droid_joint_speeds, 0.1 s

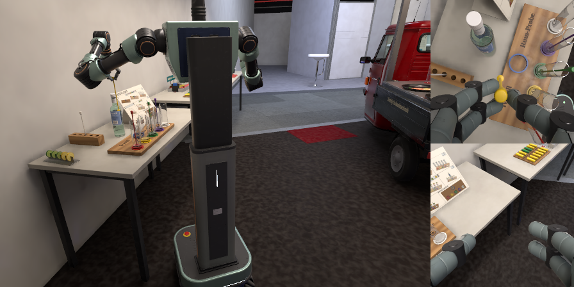R joints 31 24 126 34 -103 99, 579 -260 1298, 75 18 -64, 23 -97 0, 57, tips 0 -38 145, 12 37 146, -12 36 146. L joints 25 59 109 66 -105 94, 505 433 1221, 31 -7 -95, -25 -97 0, 4, tips 0 12 146, 12 -12 148, -12 -6 146. Torso joints 867. Base. Camera -1189 306 1430, 89 -26 -38, -29 -96 -2

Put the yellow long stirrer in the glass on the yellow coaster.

[0.00, 0.01, 0.02, 0.01, -0.01, 0.01, 0.54, 0.000, 0.000, 0.000, 0.000, 0.000, 0.000, 0.000, 0.000, 0.000, -0.20, 0.11, 0.69, 0.29, 0.00, 0.34, 1.00, 0.000, 0.000, 0.000, 0.000, 0.000, 0.000, 0.000, 0.000, 0.000, 0.000, 0.000, 0.000, 0.00]
